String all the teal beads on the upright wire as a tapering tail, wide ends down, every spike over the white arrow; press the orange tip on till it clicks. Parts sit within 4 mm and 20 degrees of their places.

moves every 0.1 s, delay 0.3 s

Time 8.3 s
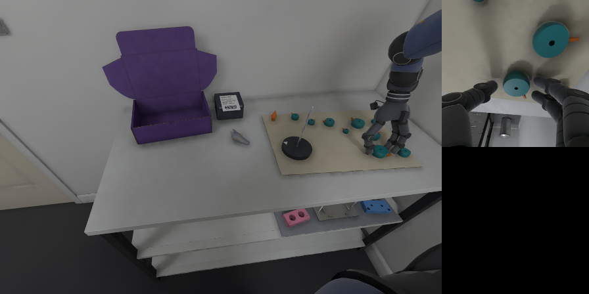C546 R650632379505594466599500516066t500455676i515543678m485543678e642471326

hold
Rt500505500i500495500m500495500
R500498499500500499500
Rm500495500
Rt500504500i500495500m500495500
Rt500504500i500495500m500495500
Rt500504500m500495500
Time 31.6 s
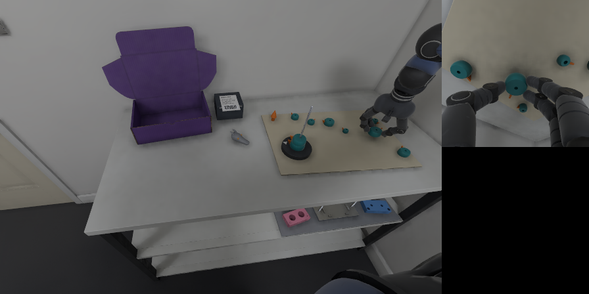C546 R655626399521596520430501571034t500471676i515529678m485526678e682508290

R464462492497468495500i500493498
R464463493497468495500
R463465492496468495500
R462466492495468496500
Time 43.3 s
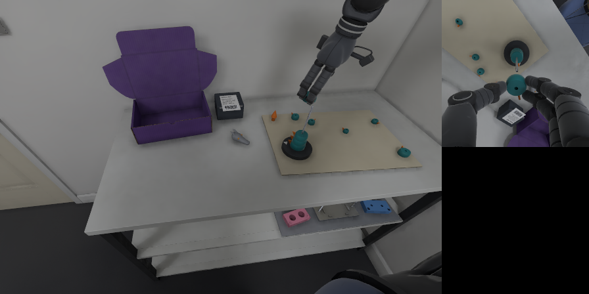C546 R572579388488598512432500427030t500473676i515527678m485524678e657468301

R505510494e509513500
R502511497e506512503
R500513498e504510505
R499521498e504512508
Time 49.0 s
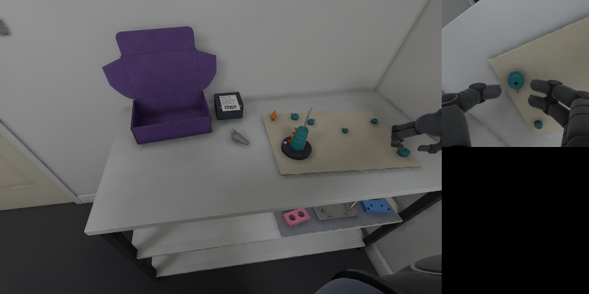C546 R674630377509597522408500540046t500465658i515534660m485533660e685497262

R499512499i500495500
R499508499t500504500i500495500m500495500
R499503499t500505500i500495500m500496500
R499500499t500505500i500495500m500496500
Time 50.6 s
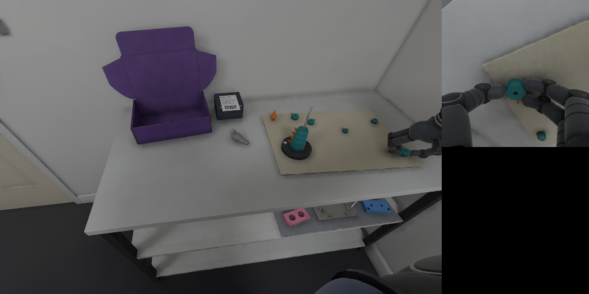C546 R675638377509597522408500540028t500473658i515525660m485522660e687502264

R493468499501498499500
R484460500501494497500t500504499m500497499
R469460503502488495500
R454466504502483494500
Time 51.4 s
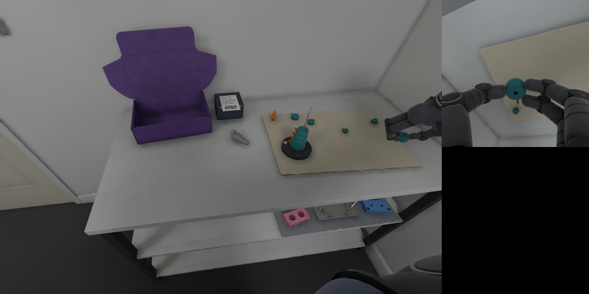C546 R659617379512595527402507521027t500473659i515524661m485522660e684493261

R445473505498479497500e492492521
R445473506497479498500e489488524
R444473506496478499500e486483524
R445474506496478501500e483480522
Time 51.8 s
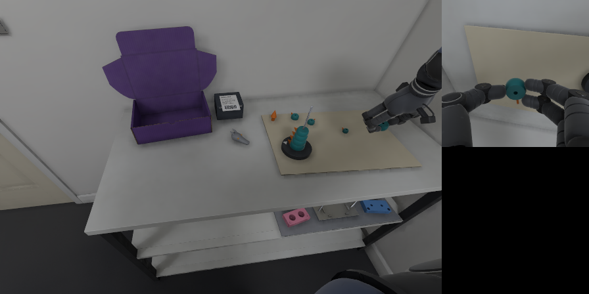C546 R636606382512595531402515490027t500473659i515524661m485522660e681489268

R445474506495478503500
R445473507495478504500
R446474507495478506500
R446476506495478507500
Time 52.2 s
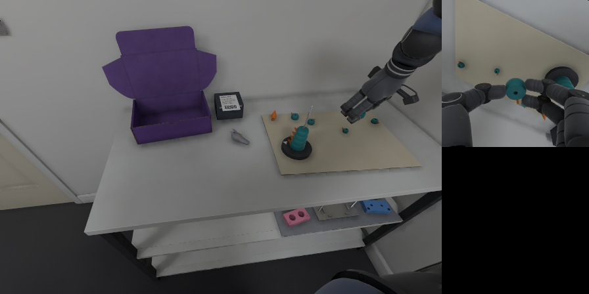C546 R612595385504596528411516458027t500473659i515524661m485522660e674480279

R448480506496480508500
R451484506496482508500
R464492505498488506500
R477497503500494503500
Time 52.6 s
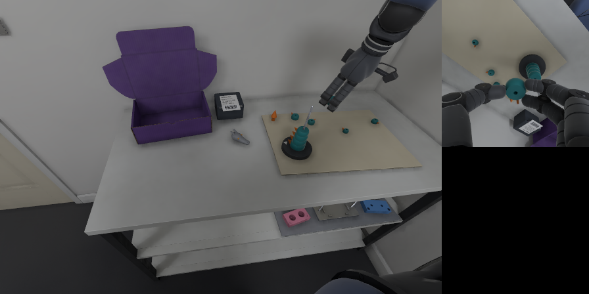C546 R588585388490598519428506431027t500473659i515524660m485522660e664470289

R489499500500497502500
R497499499
hold
hold
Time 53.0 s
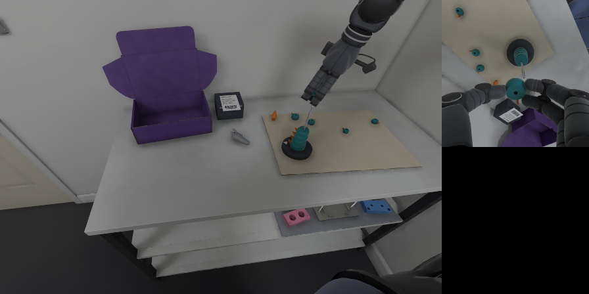C546 R574583389482597514439500420027t500473659i515524660m485522660e658466296

R499500493
R499502488500501500500
R500506487
R500509490
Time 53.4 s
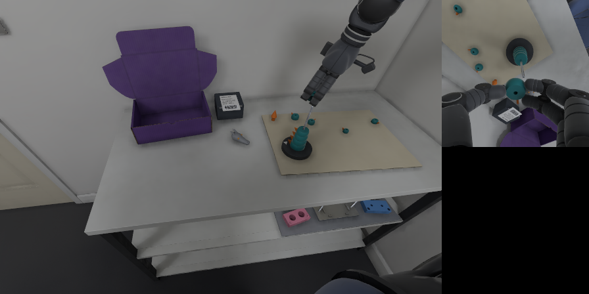C546 R574583389481597514440500420027t500473659i515524660m485522660e658467296

R500510494
R499510497
R499516499
R499524499
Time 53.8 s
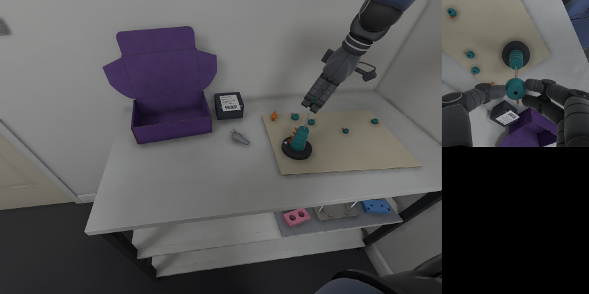C546 R574587385481597514439500421027t500473659i515524660m485522660e661469295

R499532499
R499538498
R499534498
R499526498
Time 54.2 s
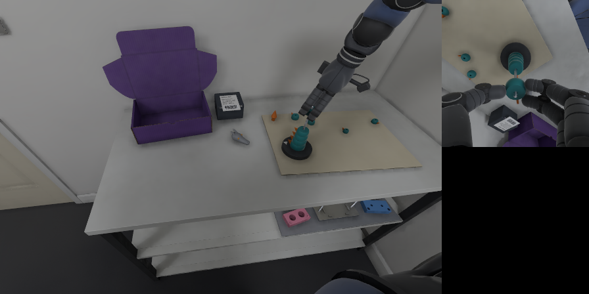C546 R574596385481597514439500421027t500473659i515524660m485522660e661471298

R499516498
R499510498
R499504499
hold
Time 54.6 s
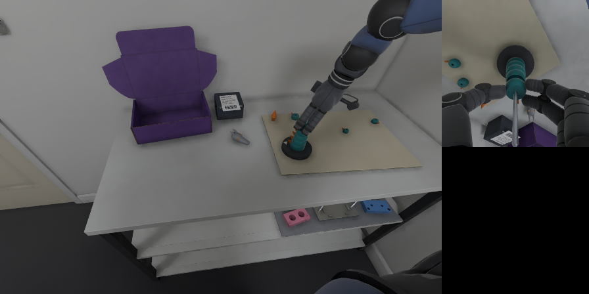C546 R574610385481597514439499421027t500473659i515524660m485522660e662477305

hold
R499499499
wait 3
Rt500503499i500497499m500498499
Rt500501500i500499500m500499500
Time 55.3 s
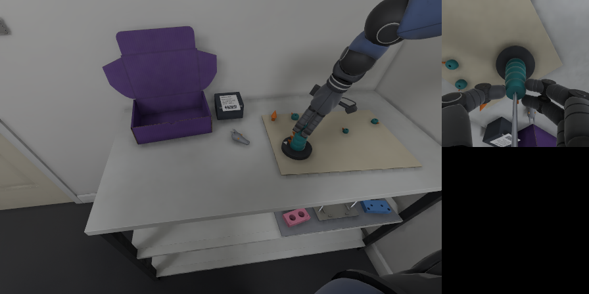C546 R574612385481597514439500421028t500472659i515525660m485522660e662478306

Rt500499500i500501500m500501500
Rt500497500i500503500m500503500
Rt500497500i500503500
hold
Rm500503500
Rt500501500
R498497500t500497500i500504500m500506500
R495493503
R490488507m500504500
R484482514501501499500
R483481522503503498500
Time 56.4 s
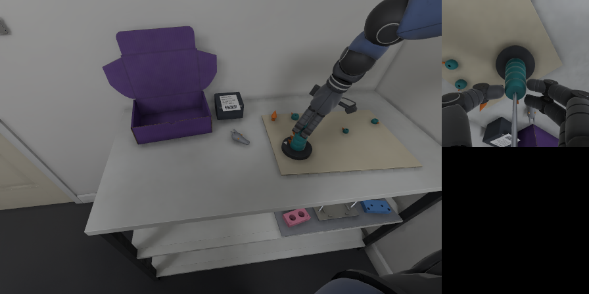C546 R574612385481597514439500421035t500470659i515528660m485527660e662478306

R491488529506506496500
R503500534508509494500
R513511540508512494500
R518518543507513496500
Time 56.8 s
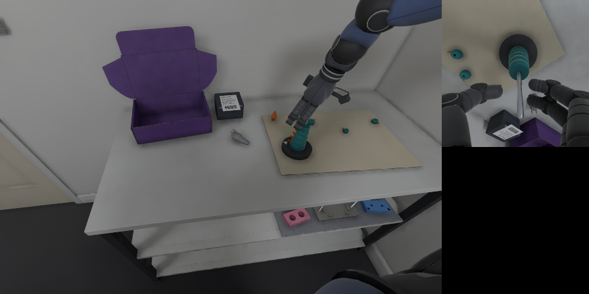C546 R569606392483597516438502422041t500467658i515531661m485531660e655472311

R521522544504513499500
R522523545501513502500
R522523544497513504500
R521524541494512506500
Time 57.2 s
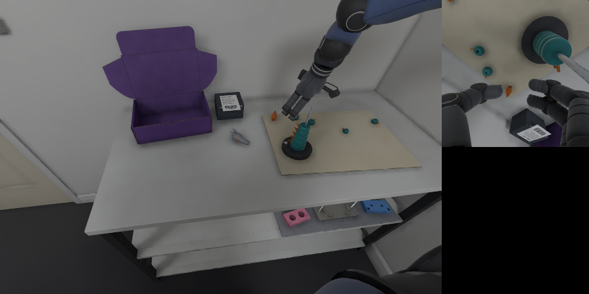C546 R573609409494596527427514433042t500467658i515531661m485531660e646470320

R517526534493510506500
R513524524495507505500
R506518512498505503500
R502512502
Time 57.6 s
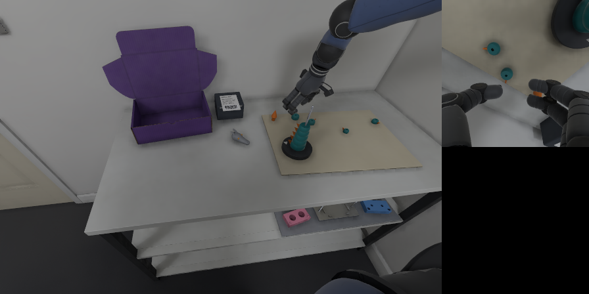C546 R583620428493597523415507448042t500467658i515531661m485531660e643479331

hold
R499500498
hold
hold
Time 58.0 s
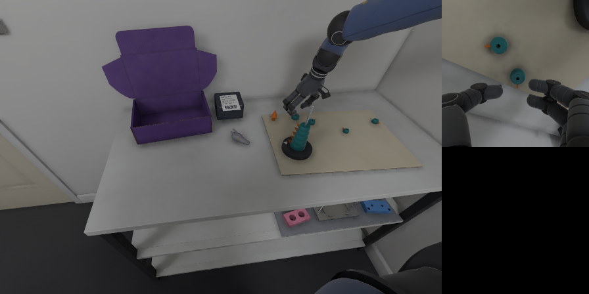C546 R586629434490598518411499454042t500467658i515531661m485531660e641485337

R500503497
R499507496
R499511496
R499513497t500506500i500495500m500496500
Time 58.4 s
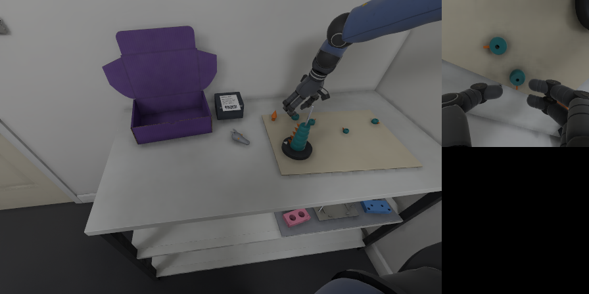C546 R586630434490598519411500454042t500467658i515531661m485531660e642486337

R500513497t500507500m500495500
R500509498i500494500m500495500
R499503499t500503500i500494500m500495500
R499499499i500494500m500495500
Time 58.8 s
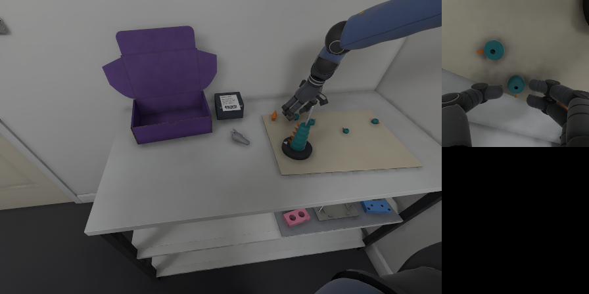C546 R586635433490598519411500454037t500470659i515529661m485530660e642488338

Rt500502500i500494500m500495500
Rt500497500i500500499m500495500
Rm500495500
Rm500495500
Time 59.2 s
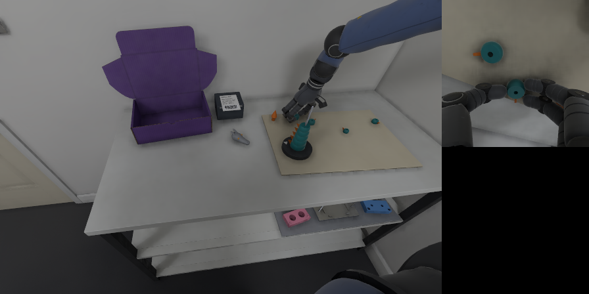C546 R586637433490598519411500454027t500474659i515523661m485523660e642490339

Rm500495500
Rm500495500
Rt500503500m500500499
Rt500505499i500498500m500500499
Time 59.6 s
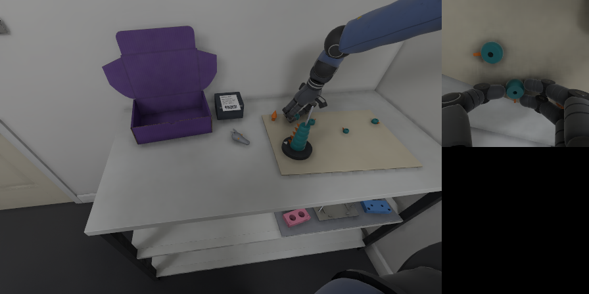C546 R586637433490598519411500454027t500471659i515523660m485518660e642490339

Rm500500499
Rm500498499
Rt500503499i500498499m500497499
Ri500497499m500496499
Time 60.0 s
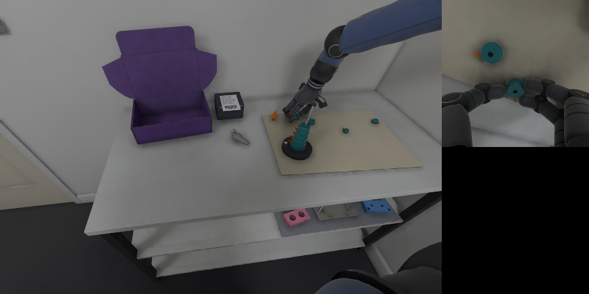C546 R586637433490598519411500454024t500474659i515523660m485517660e642490339

Rt500504499
R499498499
R499491499i500497499
R499482499m500496498
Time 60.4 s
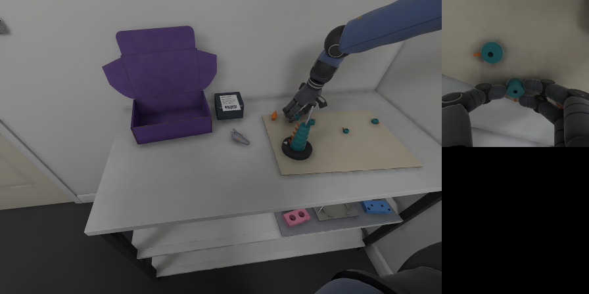C546 R586637433490598519411500454023t500474659i515523660m485517660e642490339

R496468498501499499500
R491457496502497498500
R480449493505494495500i500496498
R472449488507490493500t500505498m500495498
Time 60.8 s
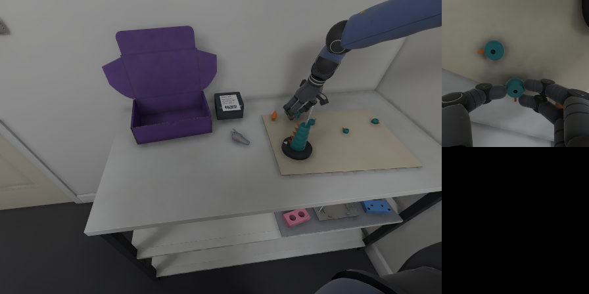C546 R586633433490598519411500454023t500474659i515523660m485517660e642488338

R471449481506486494500i500495498
R476449473503485495500m500495497
R485452464500484497500
R492455458497483499500e516483466
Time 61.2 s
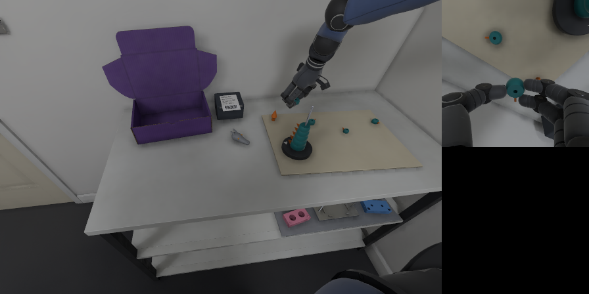C546 R577612429494596526417510445023t500474659i515523660m485516661e639475332

R500461453494484502500
R505465451492484503500
R507473451491485504500
R505481453492488504500
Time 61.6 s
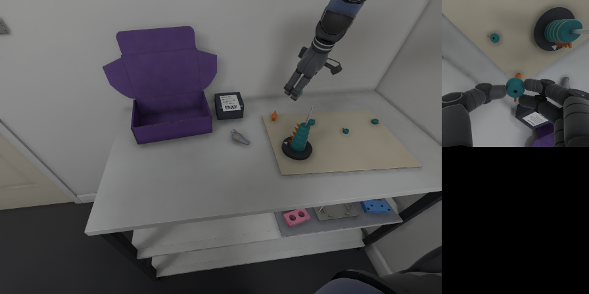C546 R572593414491597525433513427023t500474659i515522660m485516660e642464318

R500492465495492503500
R497499476497496501500
R497501488
Rt500504498i500497498m500496498
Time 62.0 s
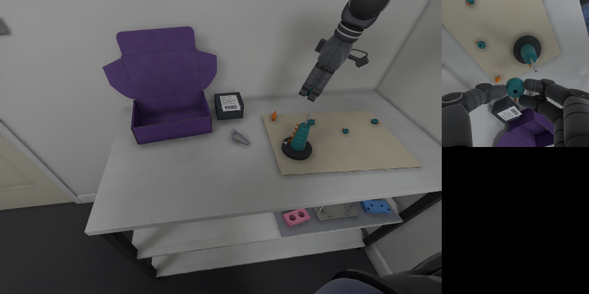C546 R574583394482598513448502414023t500474659i515522660m485516660e653463302

hold
R499498499499499500500
hold
R499499499500500500500
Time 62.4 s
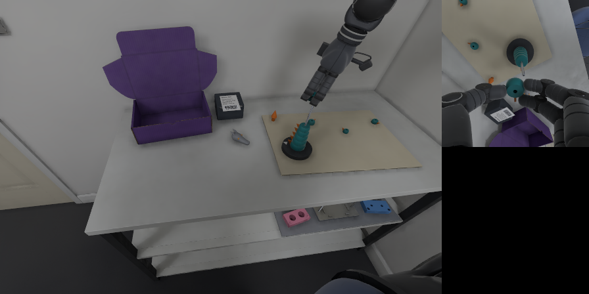C546 R573583390482598511450501413023t500474659i515523660m485516660e655464299

hold
R500499497
R500500492
R501503487
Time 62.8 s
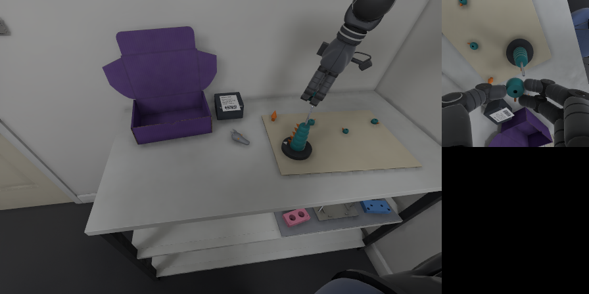C546 R573583390482598510451500413023t500474659i515523660m485516660e655464299

R501507487500499500500
R501509490
R500511495
R499513497
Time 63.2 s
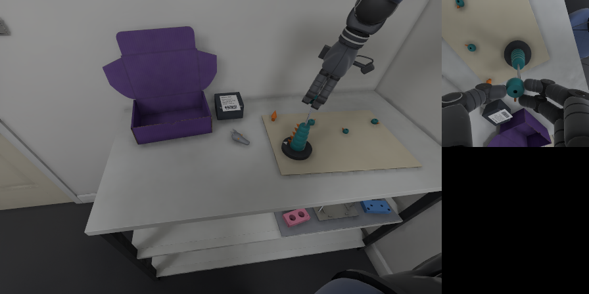C546 R574585386482598511451500413023t500474659i515523660m485516660e657465297

R499522498
R499531499
R499534499
R499529498t500505498i500496499
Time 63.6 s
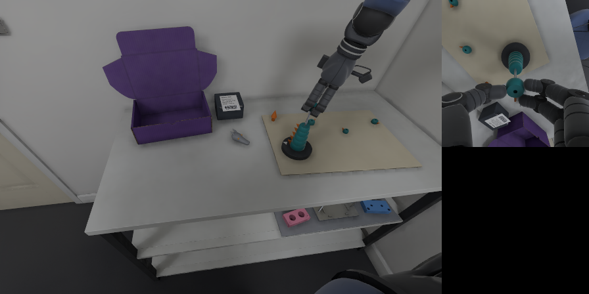C546 R574591385482598510451500413023t500474659i515523660m485516660e658467298

R500521498m500495498
R499512498i500495499
R499505498i500496498
Rt500504499i500497499m500496498
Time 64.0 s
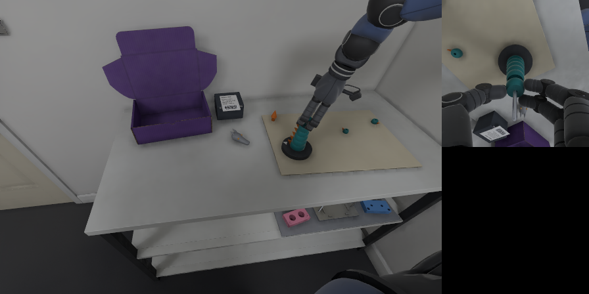C546 R574605385482598510451500413023t500474659i515523660m485516660e658472304

Rt500505498i500496499
hold
R499499499t500506498m500495498
hold
Ri500496498
hold
Rt500505498m500496498
Rt500502499i500498499m500498499
Rt500499500i500501500m500501500
Rt500498500i500502500m500502500
Rt500497500i500503500m500504500
Ri500503500m500503500
Ri500501500
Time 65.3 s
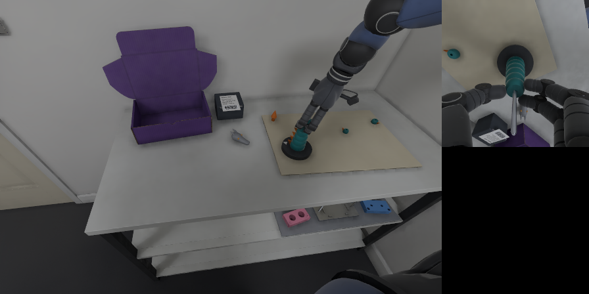C546 R574607385481598510451500413024t500473659i515523660m485516660e659474306

Rt500501500i500499500m500504500
Ri500501500m500507500
R496494501t500498500i500504500m500510500
R491490504
R485482509501502500500
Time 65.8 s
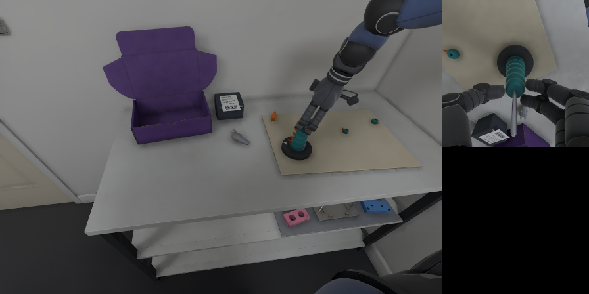C546 R574607385482598510451500413029t500471659i515525660m485520660e659474306

R480476515501505499500
R490478519502512498500
R504484522504521497500
R518493523505528497500
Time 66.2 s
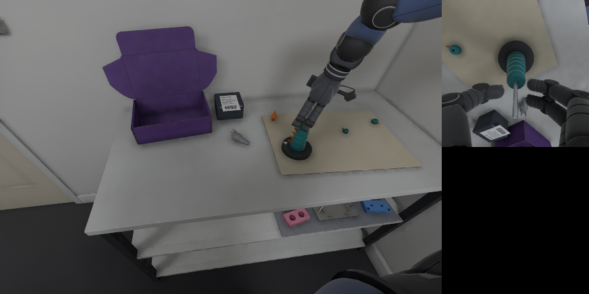C546 R570604387482598511450500413037t500470659i515529660m485529661e656471307

R525500523505533497500
R528508524504536499500
R526512524503537500500
R526517523501537501500
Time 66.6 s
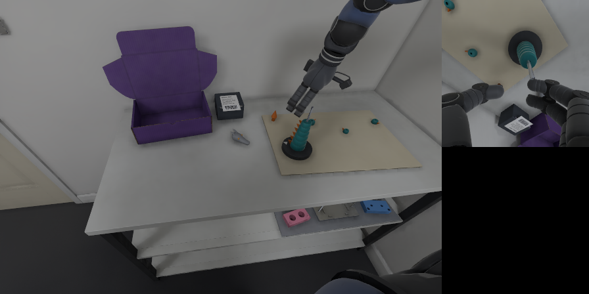C546 R572597397490598519428506431038t500469659i515529660m485530661e650466310

R525520522500537502500
R524524521500536503500
R523526520500536503500
R522527519499536503500
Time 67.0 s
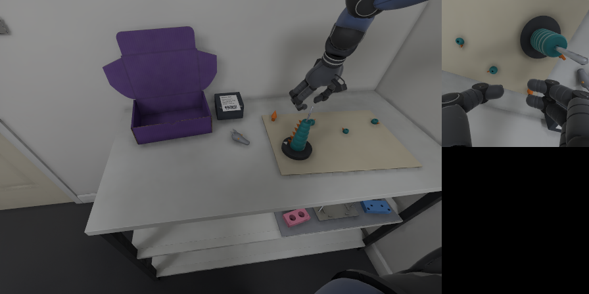C546 R584602408502597524403507478038t500469659i515529660m485530661e648468316

R522528519498536503500
R520530517498534503500
R516531514499530502500
R509526508500521501500
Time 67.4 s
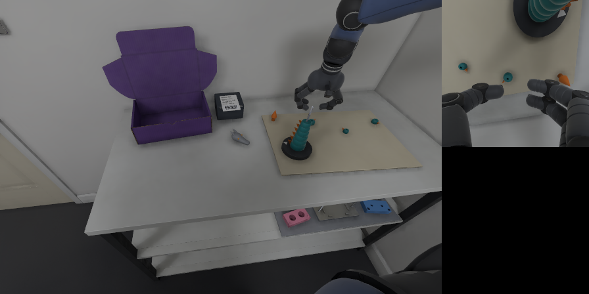C546 R594614417509598520405502532038t500469659i515529660m485530661e645475325

R503518502501512500500
R500509499
hold
R499498498501500500500
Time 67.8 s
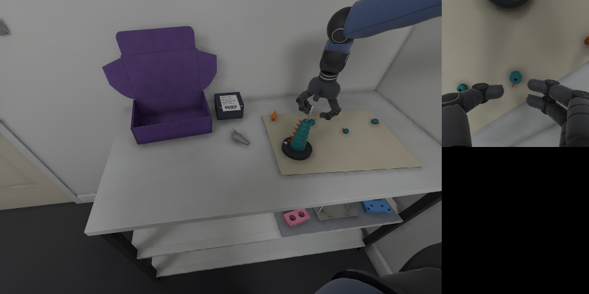C546 R601627423512598512427500569038t500469659i515529660m485530661e642484335

hold
R499499499
R499502499
R500506499
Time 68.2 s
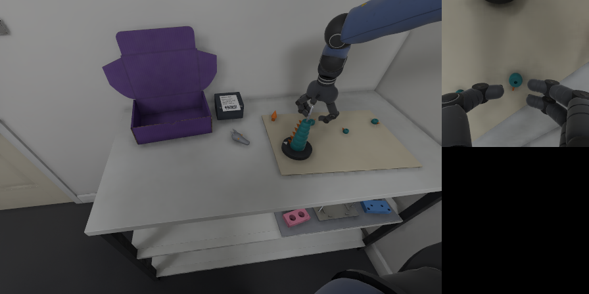C546 R602630423513598513430500572038t500469659i515529660m485530661e642485336

R501511499
R501514499t500505500i500498500m500497500
R500512499t500507500i500495500m500494499
R499509499500500500500
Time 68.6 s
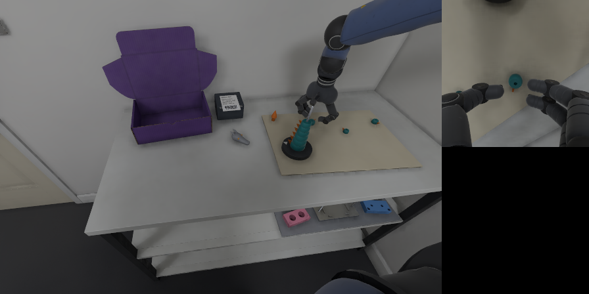C546 R602631423513598513430499572038t500469659i515529660m485530661e642486337

R499504499i500495500m500495500
R499500499i500495500m500495500
Rt500501500i500495500m500495500
Rt500502500i500495500m500495500
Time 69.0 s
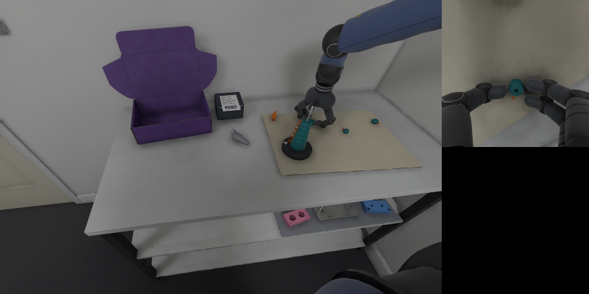C546 R602637423513598513430500572028t500475659i515525660m485526660e642489339

Rt500503500i500500501m500495500
Rt500499500i500501500m500495500
Rm500495500
Rt500501499i500498499m500499499
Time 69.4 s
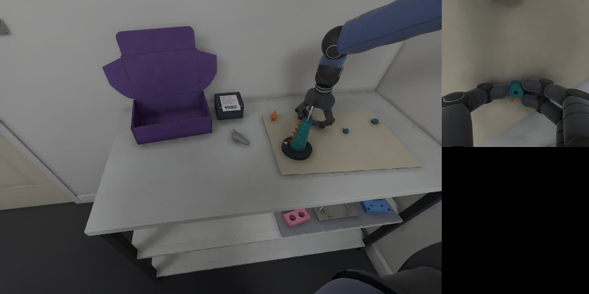C546 R602638423513598513430500572021t500476659i515521660m485520660e642489339

Rt500504498i500497499
R499493499
R499486499t500503499i500497499m500499500
R498473498500498499500i500496498m500498499
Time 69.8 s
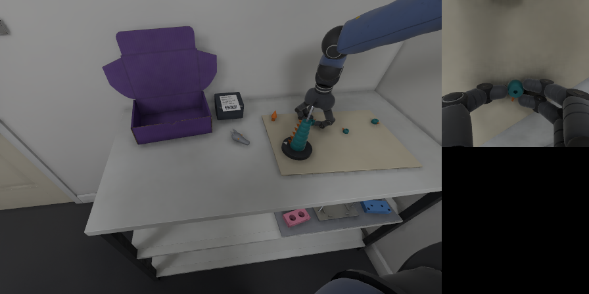C546 R602638423513598513430500572020t500476659i515521660m485516660e642489339

R497462496500495499500t500503499i500495498
R495456493500485499500
R492456488500475498500m500498499
R489458486500468497500t500504499i500495498m500497499
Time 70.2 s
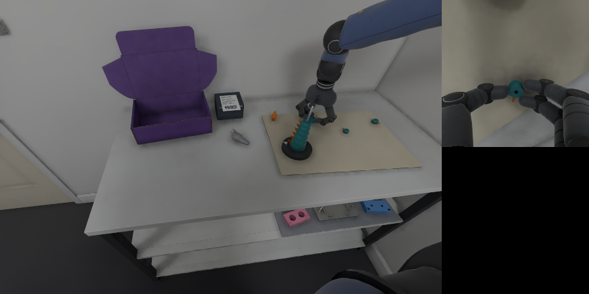C546 R602632423513598513430500571019t500477658i515521661m485517660e642486337

R487460485500466496500t500505498i500494497
R487462485500465496500e507483476
R487463484500464495500m500497498
R487466482500465495500
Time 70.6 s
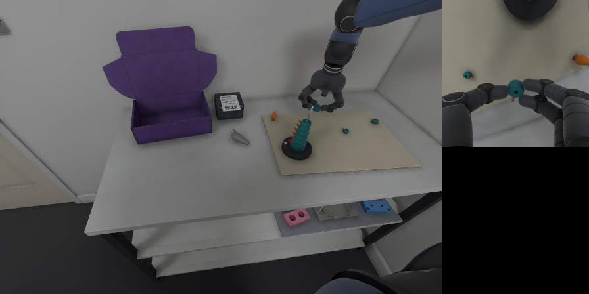C546 R599614419511598518410502544019t500477659i515521661m485516660e645476326

R485466482499465496500
R484467481498464496500
R484470480498464497500
R484474480497464498500
